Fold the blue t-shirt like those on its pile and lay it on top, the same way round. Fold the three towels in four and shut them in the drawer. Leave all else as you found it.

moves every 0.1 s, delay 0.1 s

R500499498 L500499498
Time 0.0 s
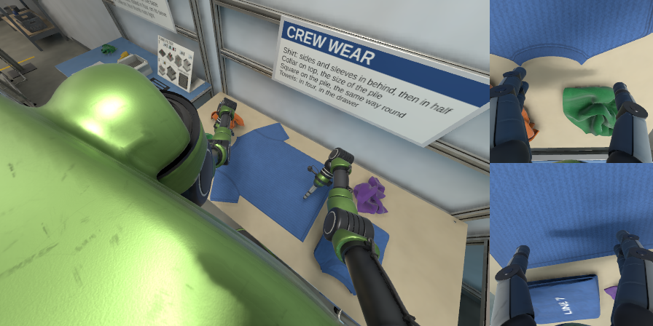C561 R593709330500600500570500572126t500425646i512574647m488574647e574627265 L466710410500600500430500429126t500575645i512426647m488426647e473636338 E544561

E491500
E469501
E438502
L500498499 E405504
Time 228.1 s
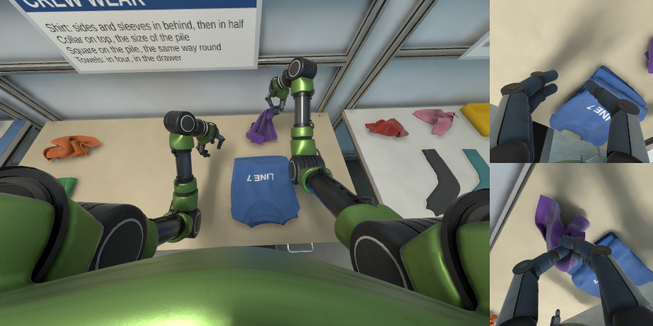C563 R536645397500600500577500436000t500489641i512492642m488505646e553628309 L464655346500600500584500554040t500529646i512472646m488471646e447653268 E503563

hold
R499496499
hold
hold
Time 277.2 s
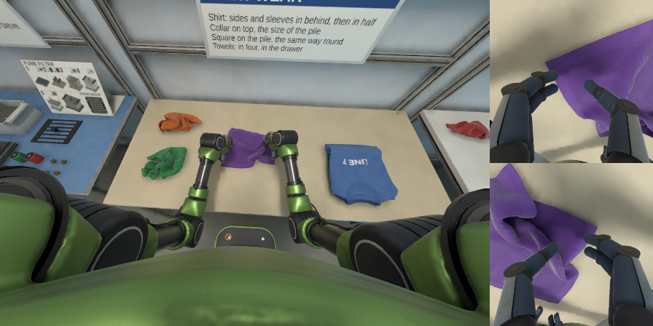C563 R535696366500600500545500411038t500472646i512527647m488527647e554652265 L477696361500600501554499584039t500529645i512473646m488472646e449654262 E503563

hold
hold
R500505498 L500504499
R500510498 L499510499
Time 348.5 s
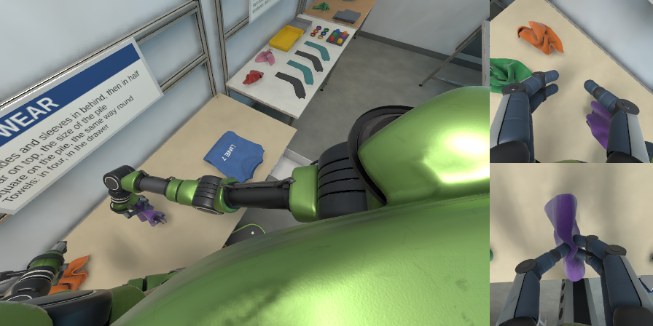C563 R384690289500600500552500585001t500491642i512509645m488510646e477621285 L349656239444582510500487599038t500528645i512473646m488473646e456653222 E474563

hold
hold
hold
R502498499
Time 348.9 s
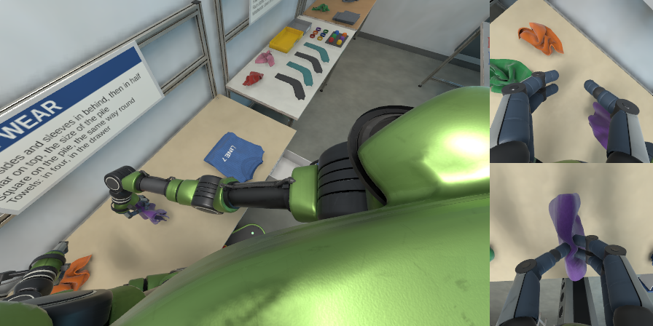C563 R384691289500600500552500585001t500491642i512509645m488510646e477622285 L349657239444582510500487599038t500528645i512473646m488473646e457654222 E474563

hold
hold
hold
hold
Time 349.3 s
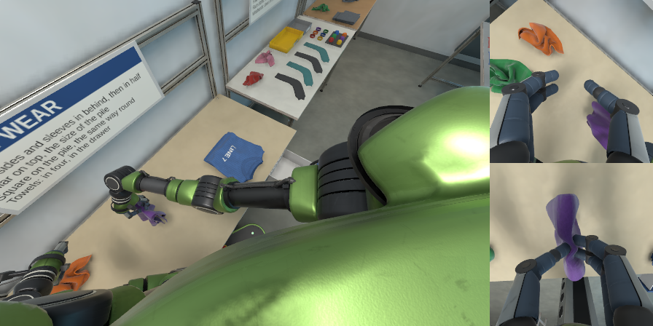C563 R384691289500600500552500585001t500491642i512509645m488510646e477622285 L349657239444582510500487599038t500528645i512473646m488473646e456654222 E474563

hold
hold
hold
hold
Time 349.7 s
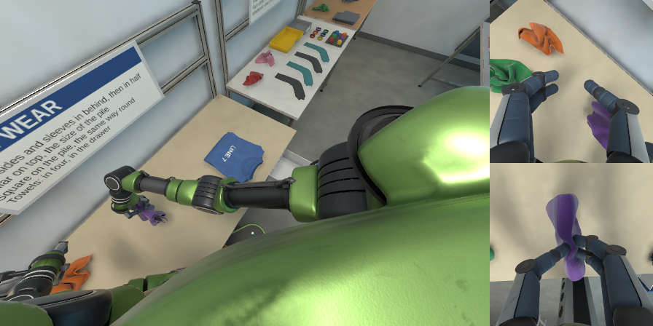C563 R384691289500600500552500585001t500491642i512509645m488510646e477622285 L349657239444582510500487599038t500528645i512473646m488473646e456654222 E474563

hold
hold
hold
hold
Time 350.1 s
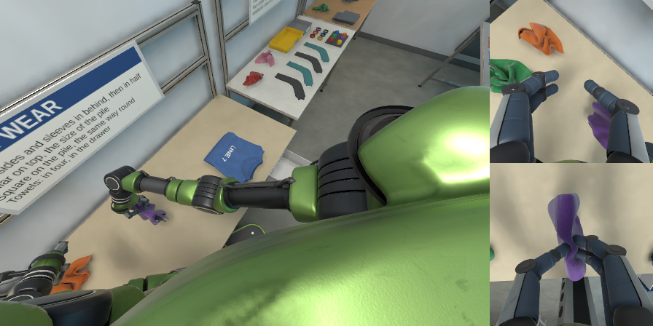C563 R384691289500600500552500585001t500491642i512509645m488510646e477622285 L349657239444582510500487599038t500528645i512473646m488473646e456654222 E474563

R503498501
R504497503500501500500
R506496507500502500500
R508495510500502500500
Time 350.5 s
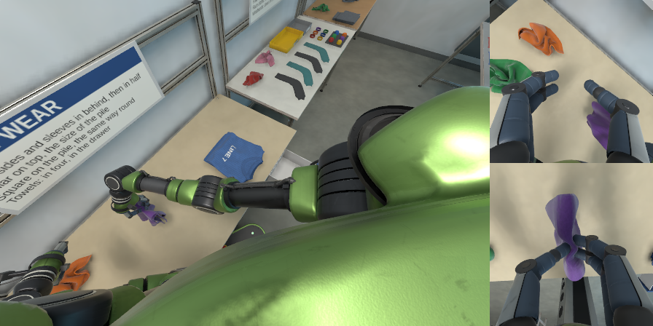C563 R384690289500600500552500585001t500491642i512509645m488510646e477623285 L349657239444582510500487599038t500528645i512473646m488473646e457654222 E474563

R511494514500503500500
R513493517500504501500
R516492520500505500500
R519491523500505500500
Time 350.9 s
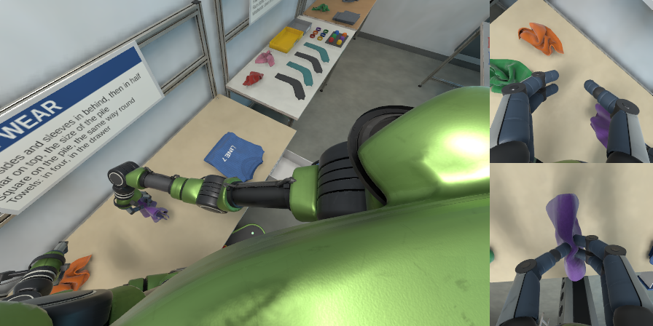C563 R387689293500600500555500583001t500491642i512509645m488510646e480626287 L349657239444582510500487599038t500528645i512473646m488473646e456654222 E474563

R521489527500506500500
R524489530500507500500
R527488534500508500500
R530488537500508500500
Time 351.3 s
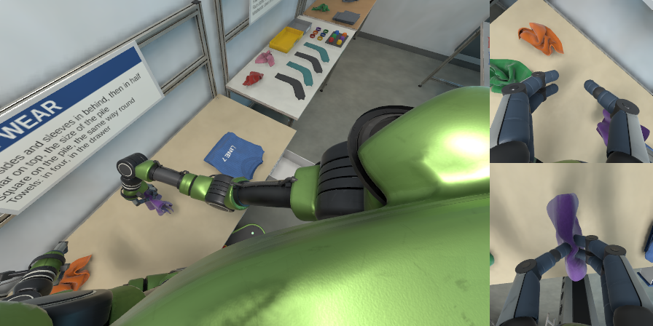C563 R393686302500600500561500580001t500491642i512509645m488510646e486631289 L349657239444582510500487599038t500528645i512473646m488473646e456654222 E474563

R532489539500509500500
R534490540500509500500
R535491540500510500500
R536493540500511500500
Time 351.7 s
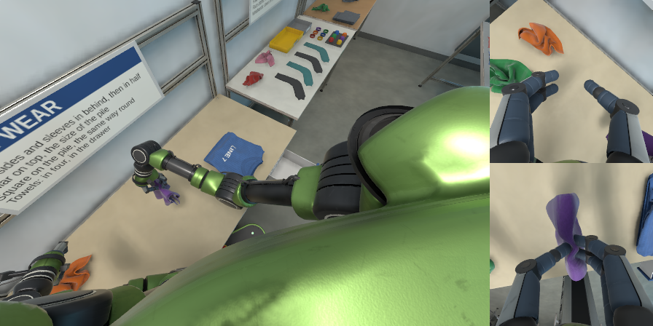C563 R402683315500600500568500573001t500491642i512509645m488510646e493635293 L349657239444582510500487599038t500528645i512473646m488473646e456654222 E474563

R536494539500511500500
R538495538500511500500
R539495537500511500500
R540495536500511500500
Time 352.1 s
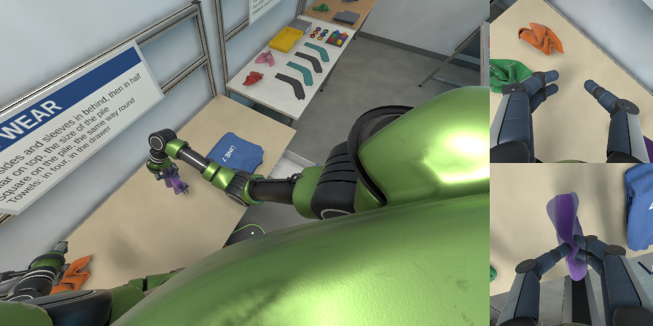C563 R414681328500600500577500564001t500491642i512509645m488510646e501639296 L349657239444582510500487599038t500528645i512473646m488473646e456654222 E474563

R541495534500511500500
R543495533500511499500
R544496532500511499500
R544496532501511500500
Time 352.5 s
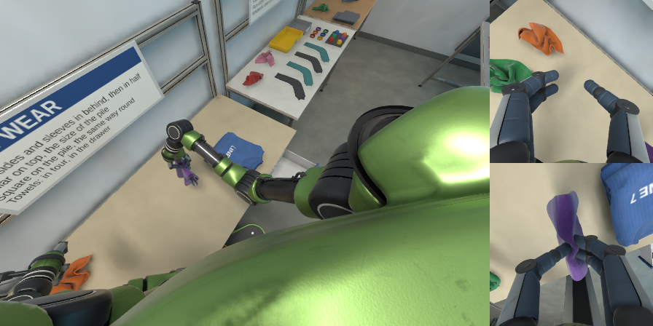C563 R427679340500600500584501554001t500491642i512509645m488510646e509643298 L349657239444582510500487599038t500528645i512473646m488473646e456654222 E474563

R545497531500511500500
R545497530500511500500
R546497529500511500500
R546497529500511500500
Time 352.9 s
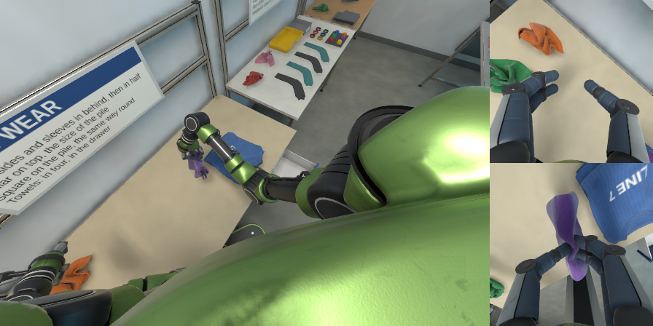C563 R441678350500600500590500543000t500492642i512509645m488510646e516645299 L349657239444582510500487599038t500528645i512473646m488473646e456655222 E474563

R546498528500511499500
R546498528500511499500
R547498527501511500500
R545499525501511500500
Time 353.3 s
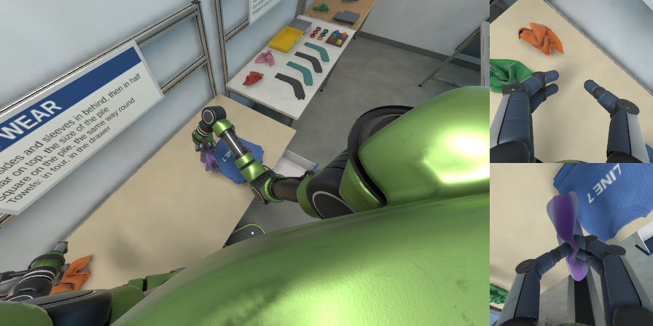C563 R456678360500600500595500532000t500492642i512509645m488510646e523647300 L349657239444582510500487599038t500528645i512473646m488473646e456655222 E474563

R533499517500508500500
R518499509
hold
R502499500
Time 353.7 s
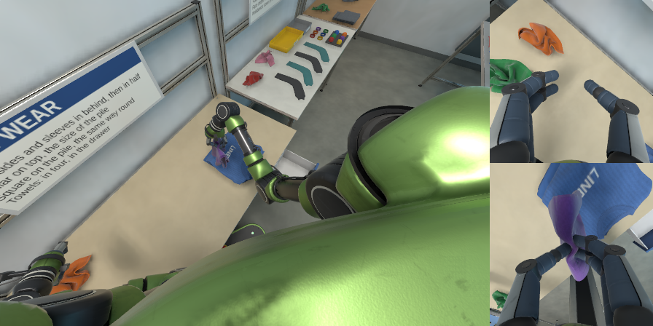C563 R467678367500600500597501522000t500492642i512509645m488510646e527648300 L349657239444582510500487599038t500528645i512473646m488473646e455655222 E474563

hold
hold
R516499507501504500500
R531499516501507500500
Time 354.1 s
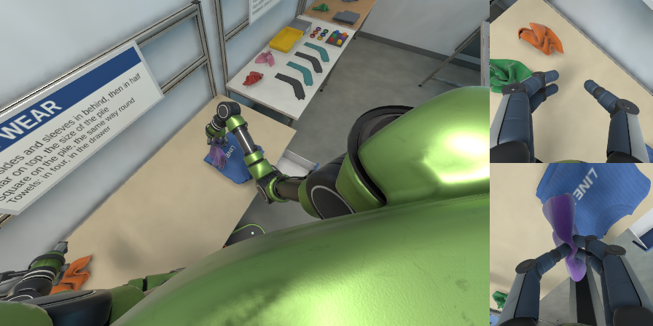C563 R468678367500600500598500522000t500492642i512509645m488510646e527648300 L349657239444582510500488599038t500528645i512473646m488473646e456654222 E474563

R544499521500510500500
R548499523500511500500t500525485
R550500522500511500500
R550500521500511500500
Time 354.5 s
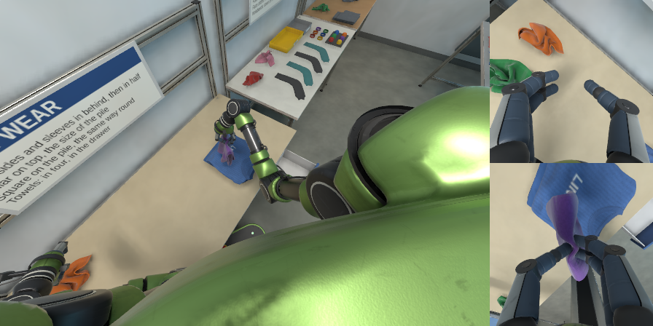C563 R477678372500600500599500514000t500492642i512509645m488510646e531648301 L349657239444582510500487599038t500528645i512473646m488473646e456654222 E474563

R550499519500510500500
R551499518500510500500
R551499517500511499500
R552499516500511499500
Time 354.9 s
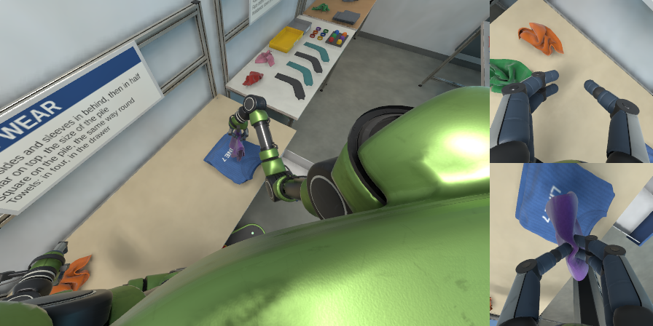C563 R495678380499600500600501501000t500492641i512509645m488510646e536649301 L349657239444582510500487599038t500528645i512473646m488473646e456654222 E474563

R552499514500511500500
R553499513500511500500
R553499511500511500500
R553499509500511499500
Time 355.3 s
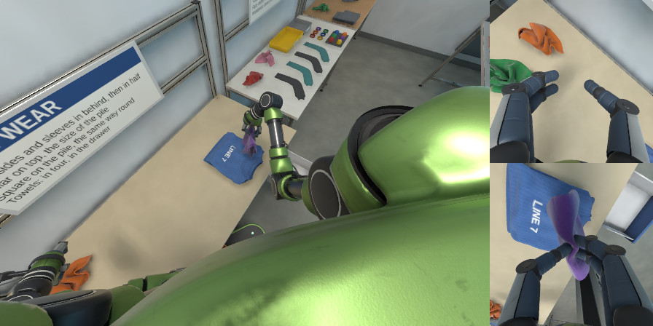C563 R512678385500600500599500489000t500492641i512509645m488510646e541649302 L349657239444582510500487599038t500528645i512473646m488473646e456654222 E474563

R553500507500511499500
R553500505501512500500
R554500502501512500500
R554500500500512500500
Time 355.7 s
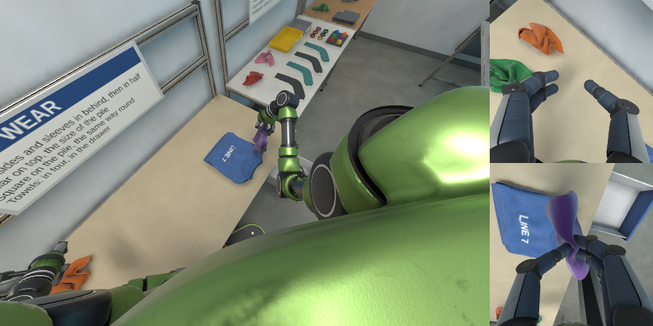C563 R530678388500600500597500476000t500493641i512509645m488510646e546649302 L349657239444582510500488599038t500528645i512473646m488473646e455654222 E474563

R553501497500511499500
R552502496500511499500
R548503495500511499500
R545502494500510500500
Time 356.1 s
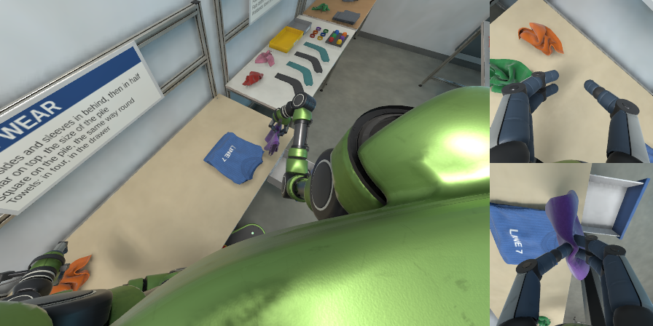C563 R547678388500600500593500464000t500493641i512509645m488510646e550649301 L349657239444582510500488599038t500528645i512473646m488473646e455654222 E474563

R540502493500509500500
R536502493500508500500
R531502493500507500500
R527501494500506499500
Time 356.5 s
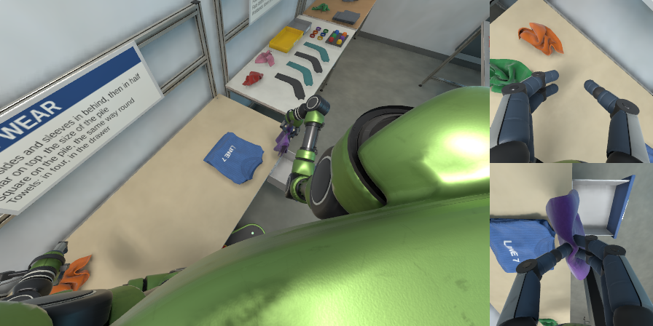C563 R561679387500600500589500454000t500493641i512509645m488510646e554650299 L349657239444582510500488599038t500528645i512473646m488473646e455655222 E474563

R523501494500505499500
R519500495
R513500495500503500500
R509500496
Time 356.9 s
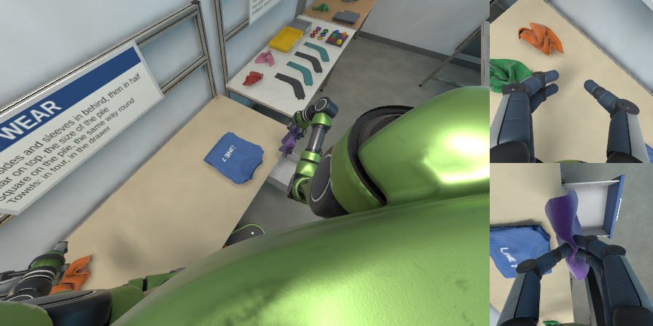C563 R569680385500600500586500449000t500493641i512509645m488510646e556650299 L349657239444582510500488599038t500528645i512473646m488473646e455655222 E474563

R505500497
R503499498
R501499499
hold
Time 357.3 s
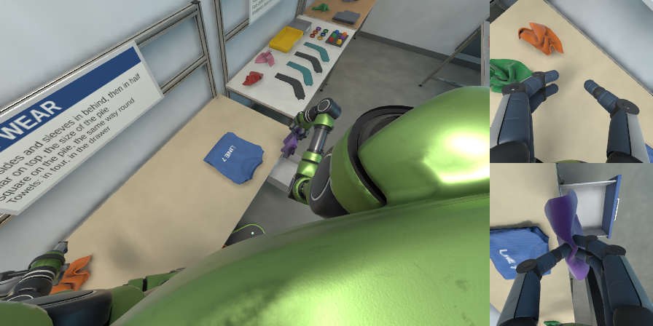C563 R572680384500600500585500448000t500493641i512509645m488510646e557650298 L349657239444582510500488599038t500528645i512473646m488473646e455655222 E474563

hold
hold
hold
R499499498
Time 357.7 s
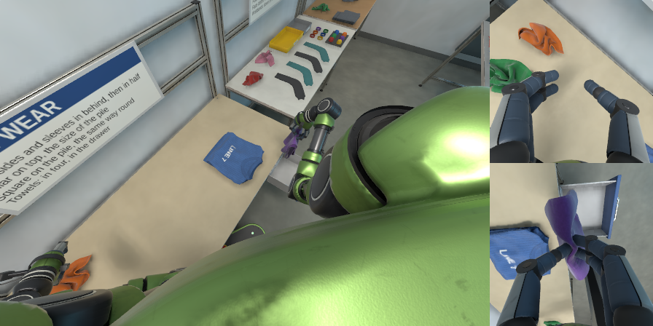C563 R572680384500600500585500448000t500493641i512509645m488510646e557650298 L349657239444582510500488599038t500528645i512473646m488473646e455655222 E474563

hold
hold
hold
hold
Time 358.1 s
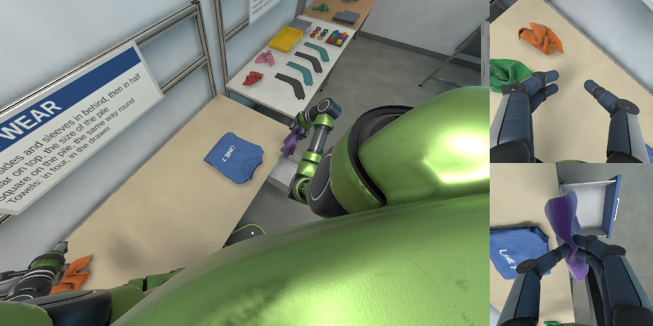C563 R571680384500600500585500448000t500493641i512509645m488510646e557650298 L349657239444582510500488599038t500528645i512473646m488473646e455655222 E474563

R500500498 L500501499
R500504498e500506499 L500505499e500505500
R500510499e500512499 L501511499e500511500
R500517499e500519500 L500518499e500519500
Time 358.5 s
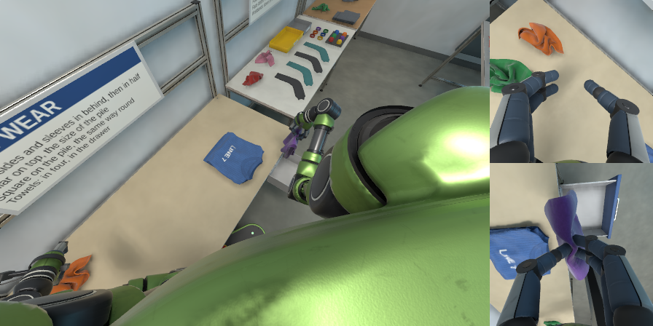C563 R571680384500600500585500448000t500493641i512509645m488510646e556650298 L349657239444582510500488599038t500528645i512473646m488473646e455654222 E474563

R500523499e500524500 L500524499e500524500
R500529499e500527499 L500529499e502526500
R500532499e499528498 L500533499e503527500
R500530499e499528498 L500531498e502527500
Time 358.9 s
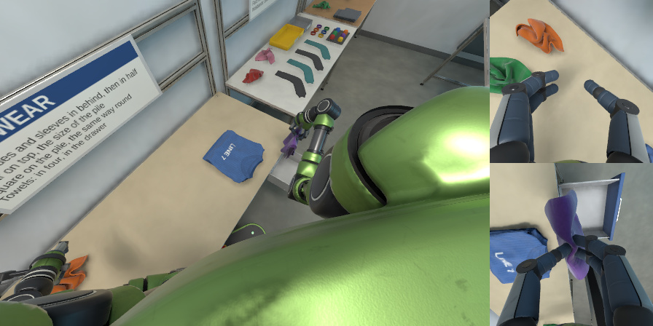C563 R571681384500600500585500448000t500493641i512509645m488510646e556650298 L349658239444582510500488599038t500528645i512473646m488473646e456654222 E474563

R500528499e500528499 L500529498e501527500
R500526499e500528499 L500527498e500527500
R500527499e500528499 L500527499e500527500
R500527499e500528499 L500528499e501527500
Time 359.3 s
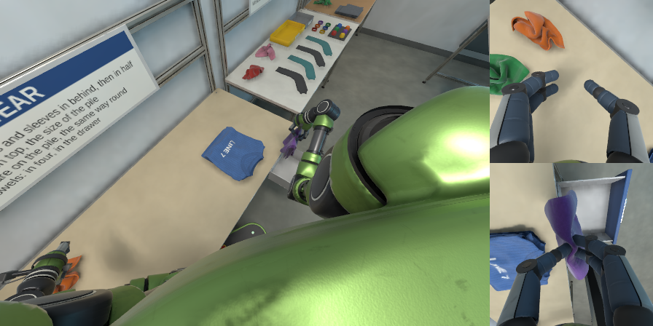C563 R571682384500600500585500448000t500493641i512509645m488510646e556650298 L349659239444582510500488599038t500528645i512473646m488473646e456654222 E474563

R500526499e500527499 L500527499e500527500
R500525499e500527500 L500526499e500527500
R500525499e500527500 L500526499e500527500
R500525499e500527500 L500525499e499527500
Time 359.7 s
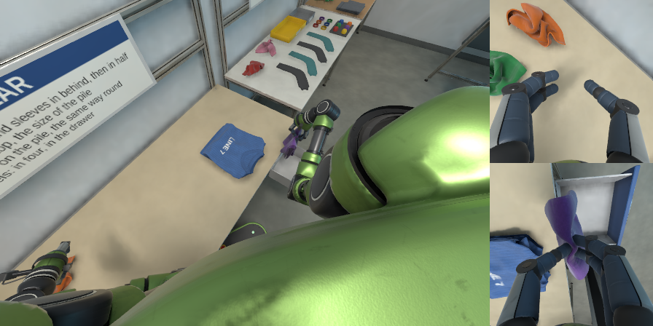C563 R571682384500600500585500448000t500493641i512509645m488510646e556650298 L349659239444582510500488599038t500528645i512473646m488473646e456654222 E474563

R500525499e500527499 L500526499e500527500
R500526499e500527499 L500527499e500527500
R500526499e500527499 L500527498e500527500
R500526499e500527499 L500527498e500527500
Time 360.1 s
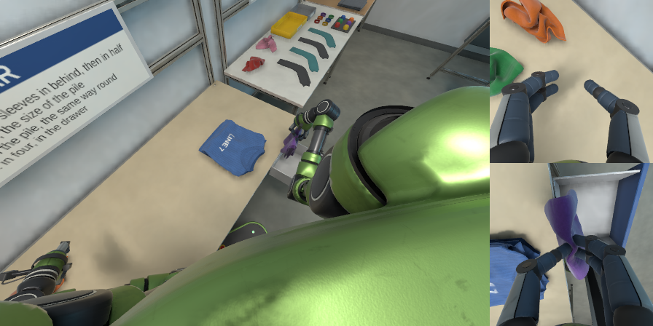C563 R571682384500600500585500448000t500493641i512509645m488510646e556650298 L349659239444582510500488599038t500528645i512473646m488473646e456654222 E474563

R500525499e500527500 L500526499e500527500
R500525499e500527500 L500526499e500527500
R500525499e500527500 L500526499e500527500
R500526499e500527499 L500526499e500527500
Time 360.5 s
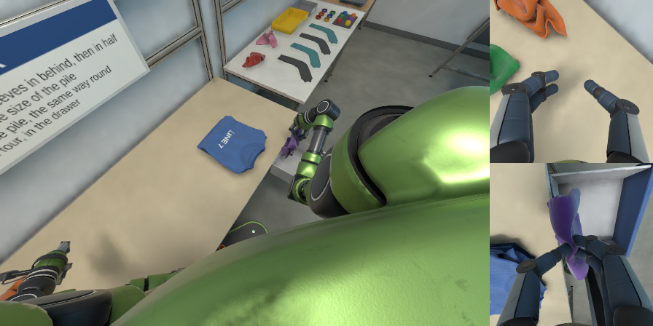C563 R571682384500600500585500448000t500493641i512509645m488510646e556650298 L349659239444582510500488599038t500528645i512473646m488473646e456654222 E474563

R500525499e500527499 L500526499e500527500
R500522499e500527500 L500523499e498527500
R500517499e500524501 L500518499e496525500
R500511499e500517501 L500511499e497518500
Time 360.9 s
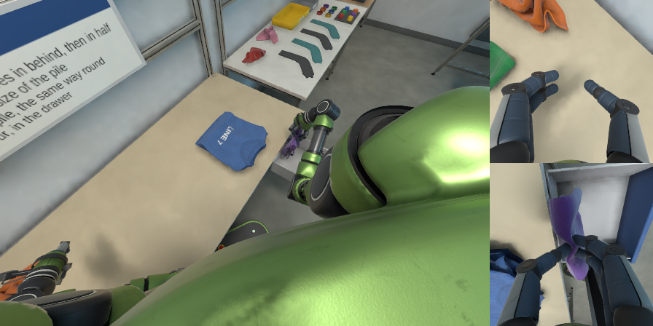C563 R571682384500600500585500448000t500493641i512509645m488510646e556650298 L349658239444582510500488599038t500528645i512473646m488473646e456654222 E474563

R500505499
hold
hold
hold
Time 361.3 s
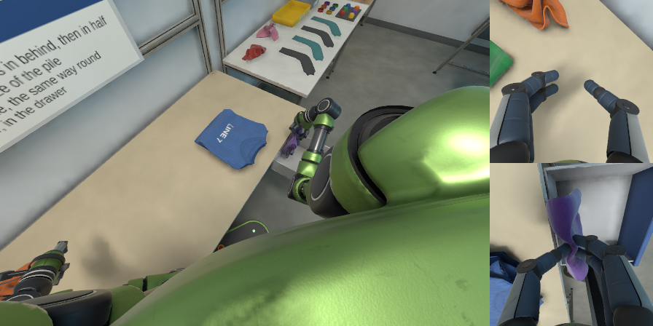C563 R571680384500600500585500448000t500493641i512509645m488510646e557650298 L349657239444582510500488599038t500528645i512473646m488473646e455654222 E474563

hold
hold
hold
hold
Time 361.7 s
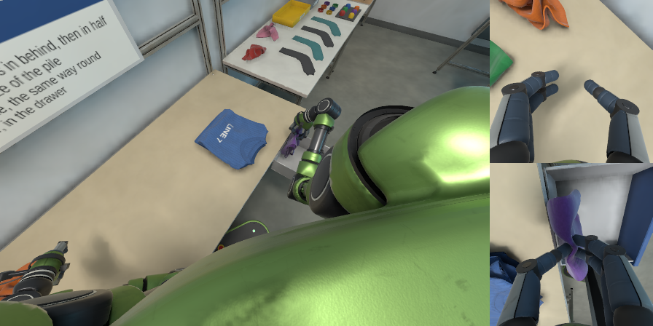C563 R571680384500600500585500448000t500493641i512509645m488510646e556650298 L349657239444582510500488599038t500528645i512473646m488473646e455655222 E474563

R499501499
R498503499
R497507499
R496511500
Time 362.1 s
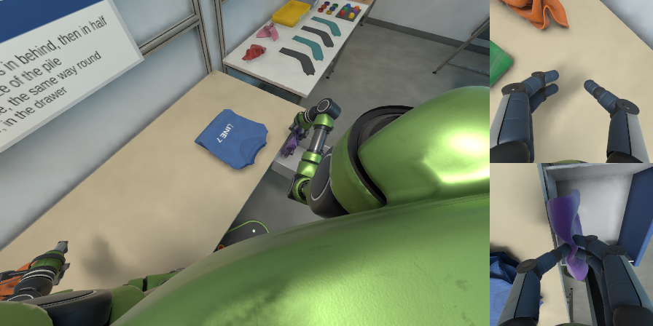C563 R571681384500600500585500448000t500493641i512509645m488510646e556650298 L349657239444582510500488599038t500528645i512473646m488473646e455655222 E474563

R495515500
R494519499501501500500
R495522498
R497523497
